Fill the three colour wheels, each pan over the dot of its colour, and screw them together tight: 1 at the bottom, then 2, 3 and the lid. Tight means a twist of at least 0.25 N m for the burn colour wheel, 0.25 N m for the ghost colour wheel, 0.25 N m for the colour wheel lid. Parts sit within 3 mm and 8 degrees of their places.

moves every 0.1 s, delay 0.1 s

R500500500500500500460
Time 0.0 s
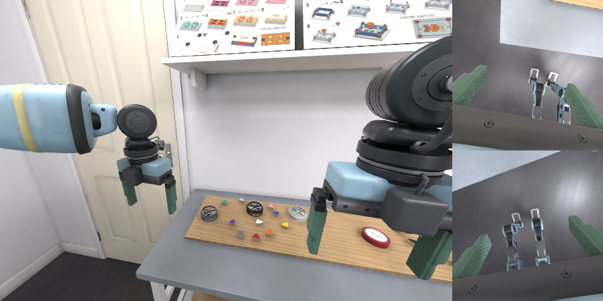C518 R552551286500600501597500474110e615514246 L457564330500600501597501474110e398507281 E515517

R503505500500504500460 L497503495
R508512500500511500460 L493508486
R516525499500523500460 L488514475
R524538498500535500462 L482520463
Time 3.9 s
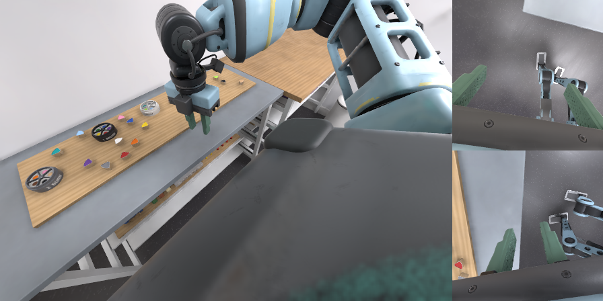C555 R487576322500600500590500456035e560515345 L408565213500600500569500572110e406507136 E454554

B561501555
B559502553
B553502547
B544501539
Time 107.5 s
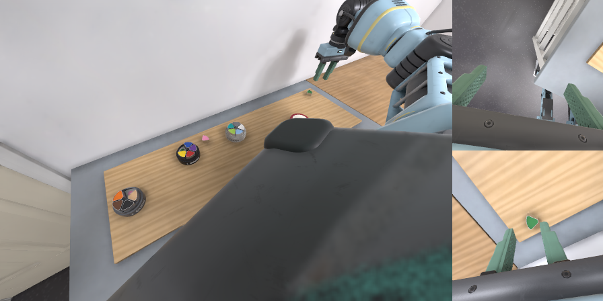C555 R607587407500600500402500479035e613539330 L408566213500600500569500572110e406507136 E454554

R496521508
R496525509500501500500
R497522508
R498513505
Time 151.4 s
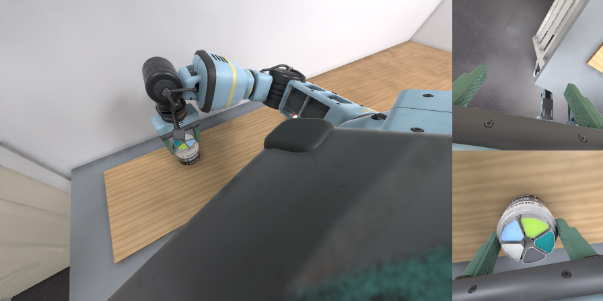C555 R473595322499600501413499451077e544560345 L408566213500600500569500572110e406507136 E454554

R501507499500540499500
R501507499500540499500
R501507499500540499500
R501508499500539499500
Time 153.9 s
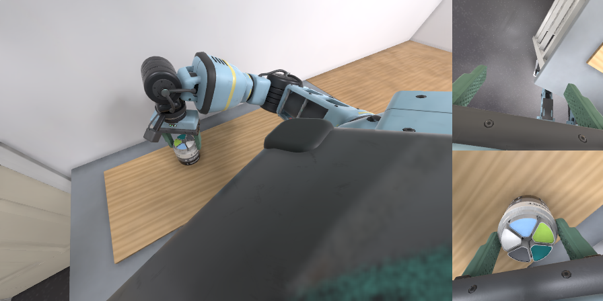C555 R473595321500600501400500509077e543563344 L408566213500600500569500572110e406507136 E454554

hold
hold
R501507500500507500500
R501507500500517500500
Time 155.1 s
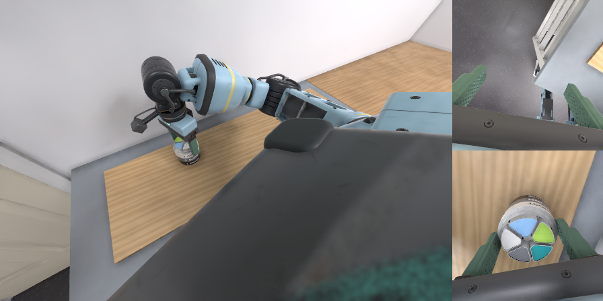C555 R473595322500600500423500564077e543566343 L408566213500600500569500572110e406507136 E454554

hold
R500502500500500500500
R500503500500500500519e502496502
Re503495502
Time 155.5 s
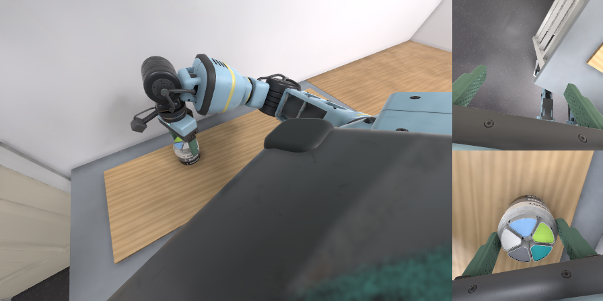C555 R473595321500600500424500565078e543566343 L408566213500600500569500572110e406507136 E454554

R500501500500501501500
hold
hold
hold
R499492500e499491503
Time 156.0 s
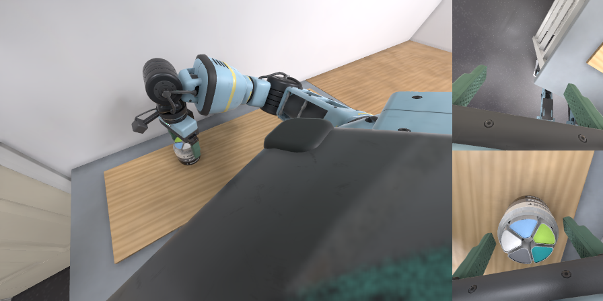C555 R473596321500600500425500566096e544565343 L408566213500600500569500572110e406507136 E454554

R499483500e499480506
R500476500e499471507
R501473500e500467507
R505480502500497500500e506472506
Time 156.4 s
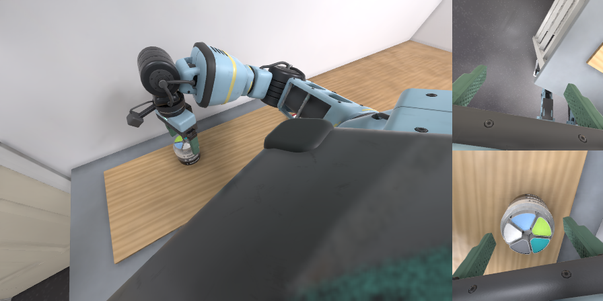C555 R473589321500600500425499566096e543557345 L408566213500600500569500572110e406507136 E454554

R512489505500495500500e513477505
R523495509500490500500e528484506
R534499513499485500500e539492505
R544500517499481500500
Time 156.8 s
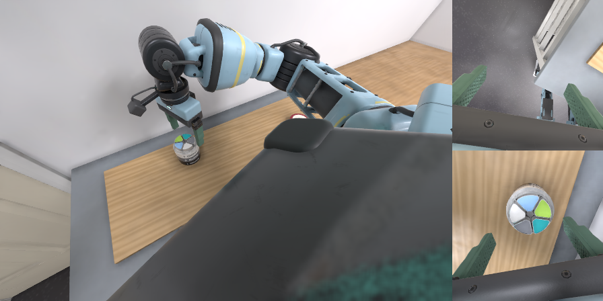C555 R479583323499600501419499559096e550547348 L408566213500600500569500572110e406507136 E454554

R551500519500477500500
R555500520500476500500
R556500521500476499500
R555500521500475499500
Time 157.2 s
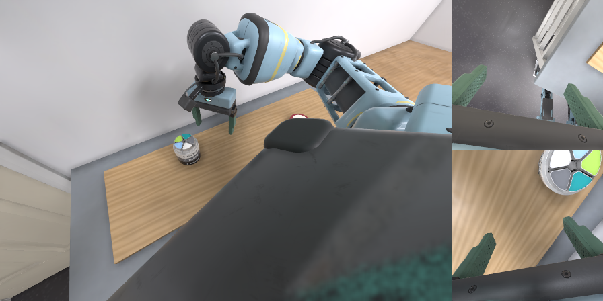C555 R500583331499600500405499530096e574545348 L408566213500600500569500572110e406507136 E454554

R555500521499475500500
R555500521499475500500
R555500521500475500500
R555500521500475500500
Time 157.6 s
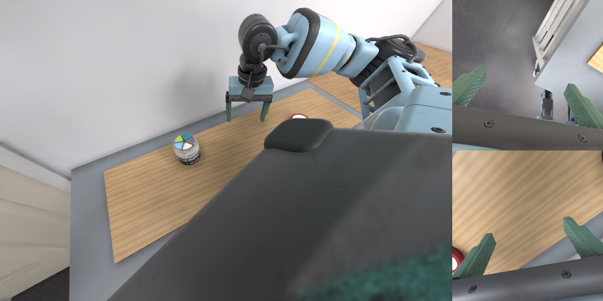C555 R524583341499600500400499493096e600542338 L408566213500600500569500572110e406507136 E454554

R555499521500475500500
R556499521500475499500
R555501521500476499500
R555507521500476500500e529491465
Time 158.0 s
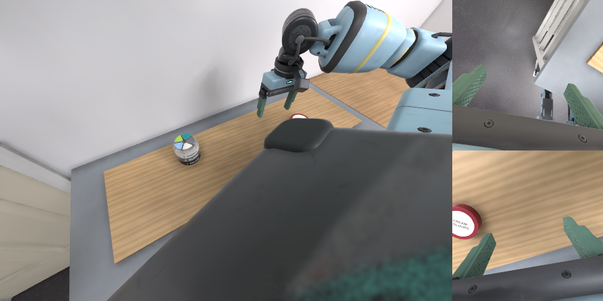C555 R548583350500600500410500457096e620535323 L408566213500600500569500572110e406507136 E454554

R554514520501476500500
R547521518501478500500
R539526514500482500500
R527524510500488500500
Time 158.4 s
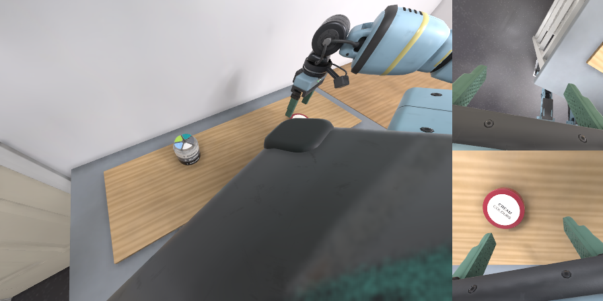C555 R571589359500600500430500429096e630531310 L408566213500600500569500572110e406507136 E454554

R517517506500493500500
R508509503500496499500
hold
R499500500501500500500
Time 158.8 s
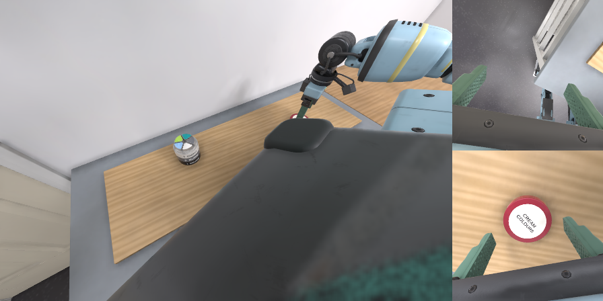C555 R579597362500600500440500420096e632530307 L408566213500600500569500572110e406507136 E454554

hold
hold
R500507499
R500514499
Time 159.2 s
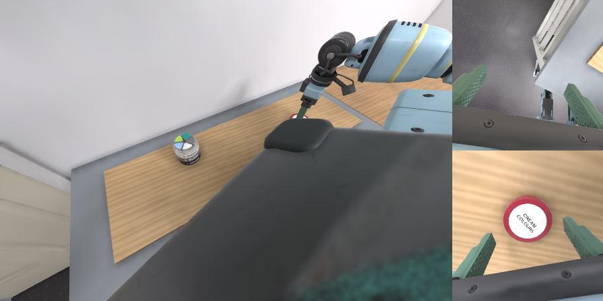C555 R579597362500600500440500420096e632530307 L408566213500600500569500572110e406507136 E454554

R500518499
R500518500
R501515500e499503502
R500510500e500504501
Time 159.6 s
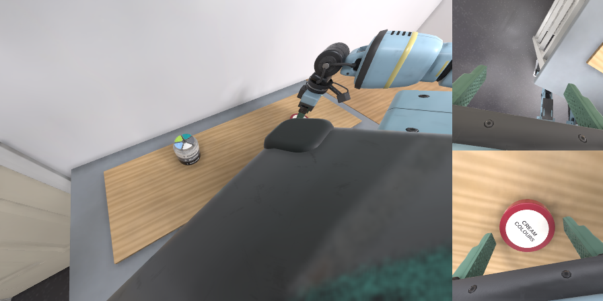C555 R579604361500600500440500420096e631530308 L408566213500600500569500572110e406507136 E454554

R500505500
hold
hold
R500500500500500500472
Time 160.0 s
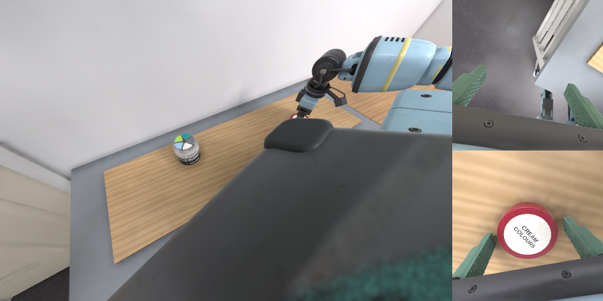C555 R579606362500600500440500420096e631531308 L408565213500600500569500572110e406507136 E454554

hold
hold
hold
hold
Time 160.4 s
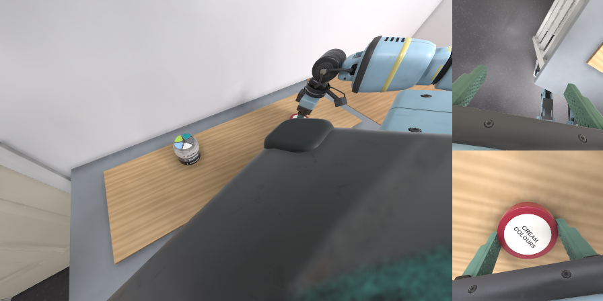C555 R579606362500600500440500420077e631531308 L408566213500600500569500572110e406507136 E454554

hold
R500488500
R499474500500499500500
R495458499500495500500
R488447496499489500500e501500499
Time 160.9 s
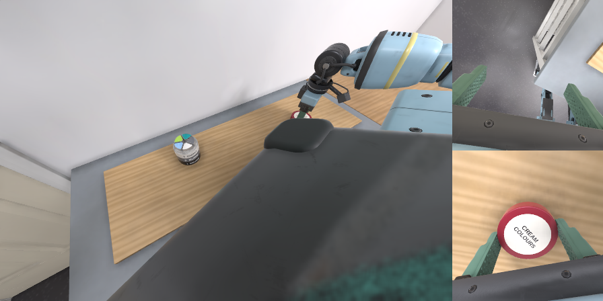C555 R579601362500600501440500420077e632530307 L408565213500600500569500572110e406507136 E454554

R478446492499480500500e497505507
R469452489499470500500e491506516
R459469486499459500500e486508524
R452486483499452500500e480509530
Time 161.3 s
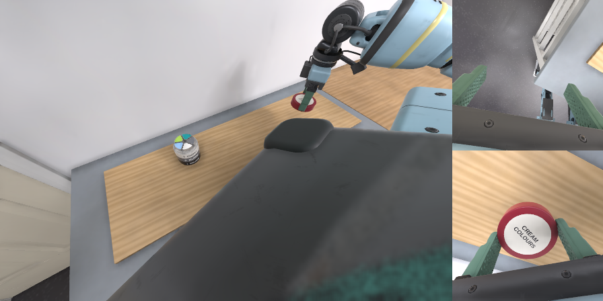C555 R570579358500600501466500406077e630531310 L408566213500600500569500572110e406507136 E454554

R448495482500449500500e475509533
R449500481499449500500e471511534
R449500481499449501500
R449500481499449501500
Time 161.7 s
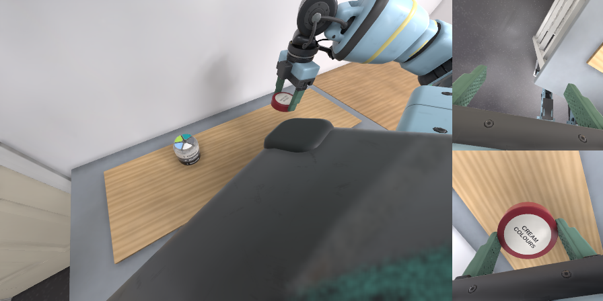C555 R549575351500600500539500408077e620535324 L408566213500600500569500572110e406507136 E454554

R449501481499449500500
R449501481500449500500
R449500482500449501500
R450500482499449501500e448507523
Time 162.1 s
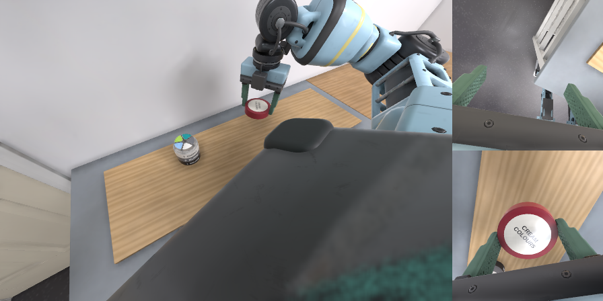C555 R527575342501600500592499462077e601541338 L408566213500600500569500572110e406507136 E454554

R450500481499449500500
R449500481500449501500e446502516
R449501481500449501500e446492511
R450500482500449501500e448488507
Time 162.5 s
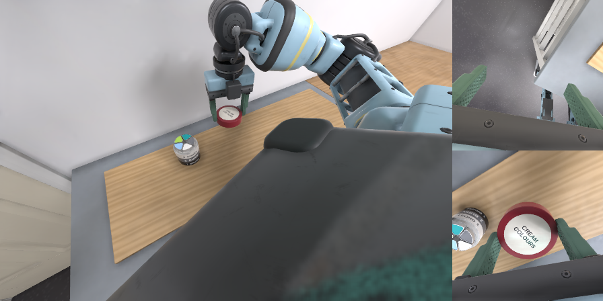C555 R505575334501600499593500537077e577544347 L408566213500600500569500572110e406507136 E454554

R450500482500450501500e449484503
R452503482500451500500e450490500
R457501484500456501500e455495497
R465503487499464501500
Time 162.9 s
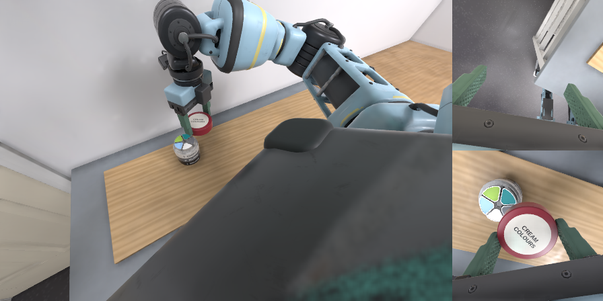C555 R483576326501600500541499591077e554538349 L408566213500600500569500572110e406507136 E454554

R476503491500475501500
R485503495500485500500
R493501498500493500500
hold
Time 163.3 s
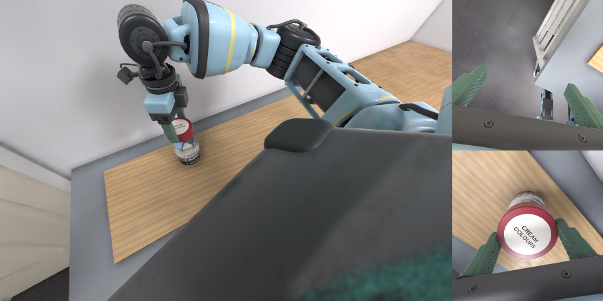C555 R472576322501600500502500600077e542538347 L408565213500600500569500572110e406507136 E454554

hold
hold
hold
R503507500500500501500
R506515500
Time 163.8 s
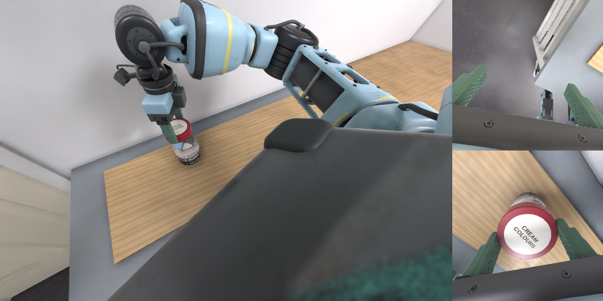C555 R471577321500600500500500600077e542538347 L408565213500600500569500572110e406507136 E454554

R506519500
R504518499
R502515499
R500513500
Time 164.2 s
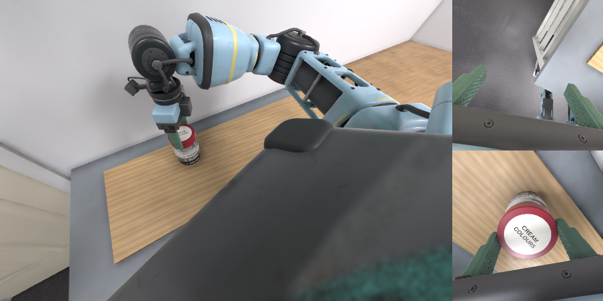C555 R473584321500600500500500600077e545542347 L408565213500600500569500572110e406507136 E454554

R500509500
R500505500
R500502500
hold
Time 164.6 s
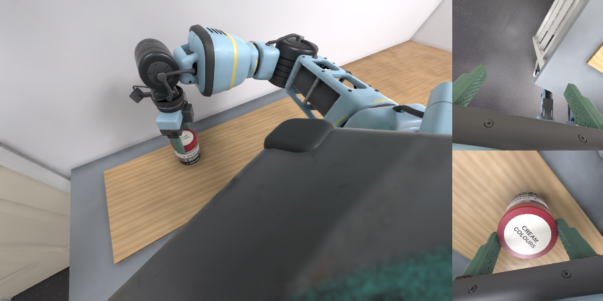C555 R474588321499600500500500600077e545544347 L408565213500600500569500572110e406507136 E454554

hold
R500501501
hold
R500503500
R500504500
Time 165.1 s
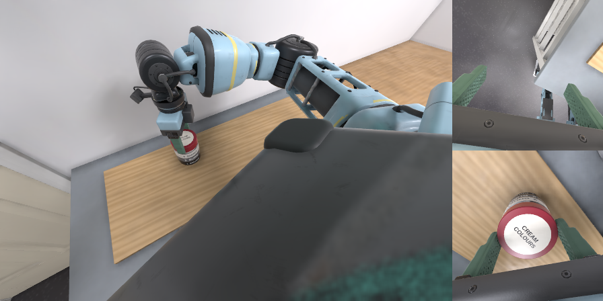C555 R473588322500600500500500600077e546544347 L408565213500600500569500572110e406507136 E454554

R500504500
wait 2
R500502500
R500501500
R500500500
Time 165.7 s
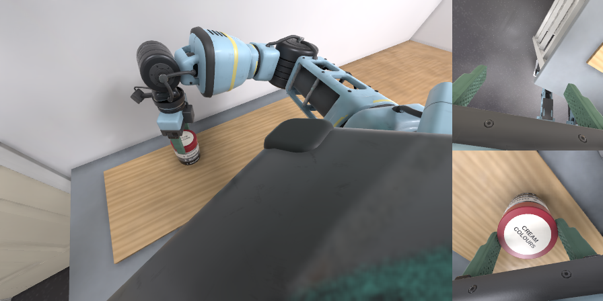C555 R473589322499600500500500600077e546545348 L408565213500600500569500572110e406507136 E454554

R500501499
R500502499
R500504499
hold
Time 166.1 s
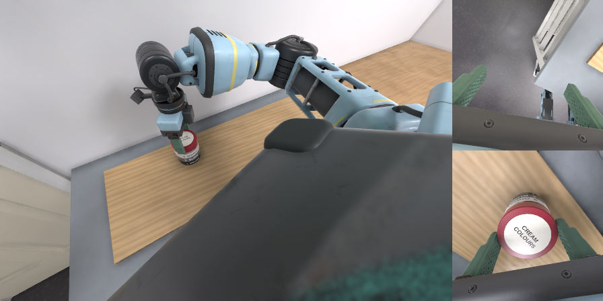C555 R473589321500600500500500600077e545545347 L408565213500600500569500572110e406507136 E454554

hold
R499503500500508500500
R499504500500524500500
R499506500500536500500
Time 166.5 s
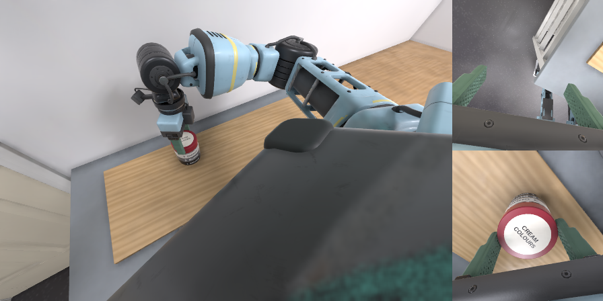C555 R473589321499600500505500600077e546545347 L408565213500600500569500572110e406507136 E454554

R499506500500541500500
R499507500500541500500
R499507500500540500500
R499507500500541500500
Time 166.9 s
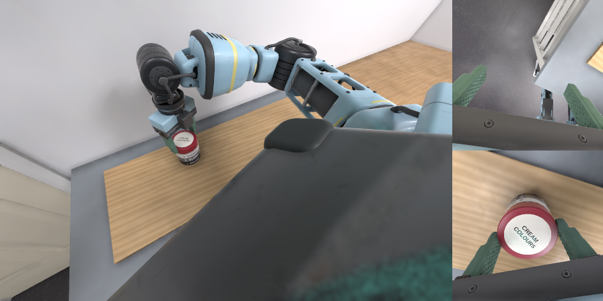C555 R473589321499600501563500577077e545546347 L408565213500600500569500572110e406507136 E454554

R499507500499541500500
R499507500499541500500
R499507500500540500500
R499507500500540500500
